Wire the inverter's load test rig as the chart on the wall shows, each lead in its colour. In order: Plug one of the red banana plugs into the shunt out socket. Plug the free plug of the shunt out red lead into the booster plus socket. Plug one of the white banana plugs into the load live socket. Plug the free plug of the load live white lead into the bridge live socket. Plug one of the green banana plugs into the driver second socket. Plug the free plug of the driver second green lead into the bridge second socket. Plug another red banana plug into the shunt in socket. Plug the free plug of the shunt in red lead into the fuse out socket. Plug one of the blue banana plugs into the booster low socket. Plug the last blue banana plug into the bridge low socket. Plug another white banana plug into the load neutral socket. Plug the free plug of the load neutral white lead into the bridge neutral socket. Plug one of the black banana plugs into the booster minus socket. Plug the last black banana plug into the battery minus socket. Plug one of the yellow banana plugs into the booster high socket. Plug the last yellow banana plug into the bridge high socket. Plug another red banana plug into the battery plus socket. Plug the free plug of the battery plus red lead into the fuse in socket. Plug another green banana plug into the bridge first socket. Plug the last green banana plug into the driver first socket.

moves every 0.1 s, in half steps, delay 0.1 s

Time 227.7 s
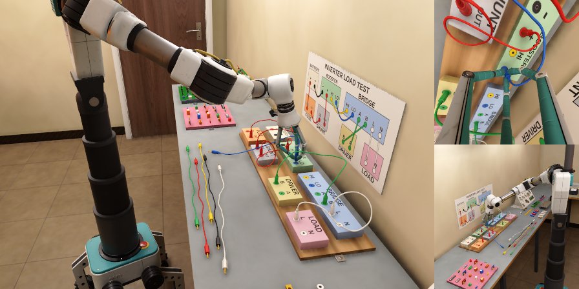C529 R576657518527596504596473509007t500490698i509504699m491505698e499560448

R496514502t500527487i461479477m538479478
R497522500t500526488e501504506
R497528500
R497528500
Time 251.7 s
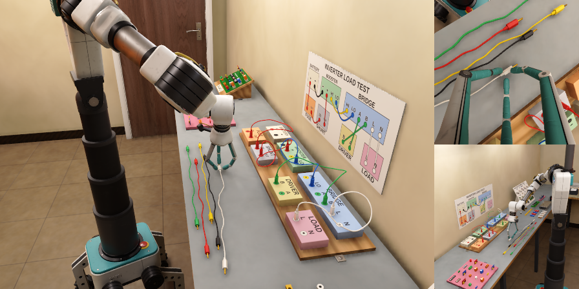C529 R504668521496595531580485558022t500482699i515508699m485509700e485555422

R497514503
R497512503
R496508507
R495508512500500500500i500501501
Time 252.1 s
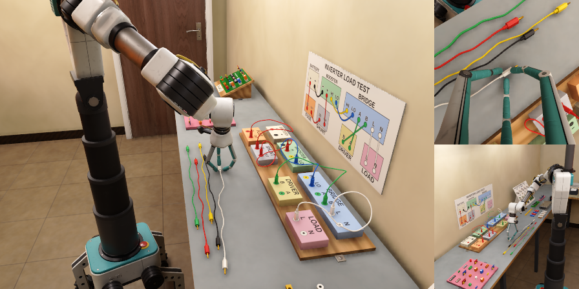C529 R504670522496595531580485558022t500482699i515508699m485509700e485556423

Ri501502502
R494508508
Ri500502501
Ri500502501
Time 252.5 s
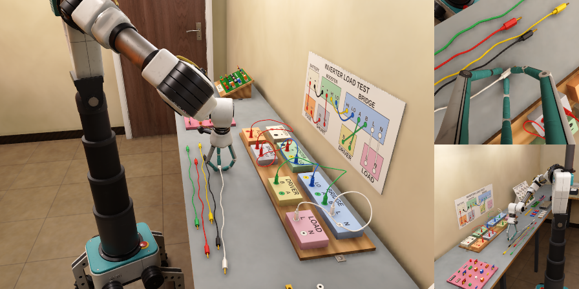C529 R504671523496595531580484558022t500483699i515508699m485508699e485557424

Rm500501500
hold
R496504502502500501500t500502500i501501501m502499500
R497506500513500503500t500504500m504498500
R496510499526500503500
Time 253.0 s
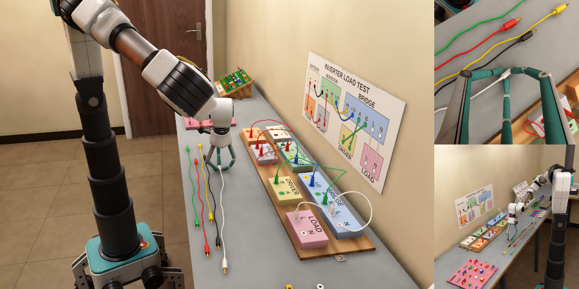C529 R504671524496595532580484558020t500484699i514508699m486508699e485557424

R496510499535500505500t500504500m503498500
R496512499536500504500t500498501m503498501
R499510502527500502500t500504499i490494497m507494498
Rt500505498i488493495m509493496
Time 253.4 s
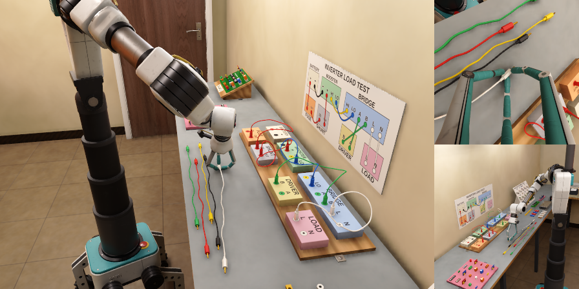C529 R503671524494588547580477555015t500488698i515509700m490508699e483555420

Rt500508498i488492495m510491495
Rt500509498i489493496m511490495
R497500503t500509498i488493496m513490495
R497494503t500510497i486492495m514489494
R497486503t500511497i485491494m515488493
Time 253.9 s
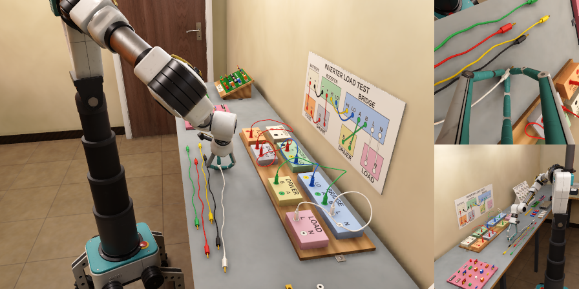C529 R503671524494586551580474554011t500489698i512507699m491507699e482555419

R497474503t500513496i484490493m516487492
R496460502t500512496i485491494m515488493
R496452502i486491494
R497462500
